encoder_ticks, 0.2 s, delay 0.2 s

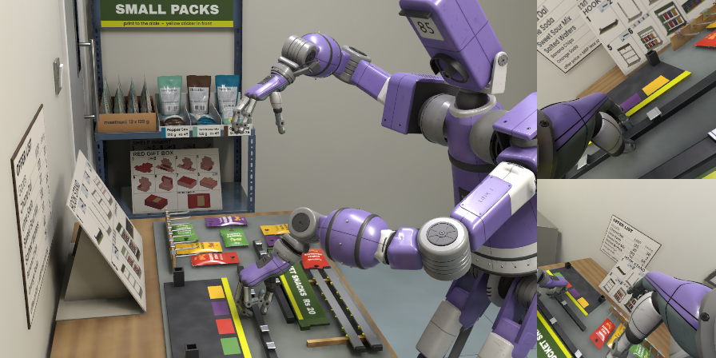R joints 28 102 14 122 92 -61 37, 442 -316 350, 11 12 -99, 99 4 12, 96, tips 15 -12 123, 21 106 124, 4 106 125, -13 107 122. L joints 80 14 -75 79 30 -66 53, 581 -37 25, 1 1 -100, -97 26 -1, 15, tips 15 -32 125, 24 -63 126, 6 -63 126, -10 -40 66. Torso joints 469. Base. Camera 1155 1153 757, -43 -85 -31, -90 44 2
2369,3207,2210,3433,3100,1353,2472,96,15,-12,123,21,106,124,4,106,125,-13,107,122,2962,2209,1189,2948,2389,1302,2646,15,15,-32,125,24,-63,126,6,-63,126,-10,-40,66,469,0,0,2048

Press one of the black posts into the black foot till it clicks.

2369,3208,2211,3432,3101,1353,2471,96,15,-12,123,21,106,124,4,106,125,-13,107,122,2961,2209,1189,2948,2387,1303,2647,0,16,-43,122,23,-56,124,6,-58,124,-10,-40,64,469,0,0,2048
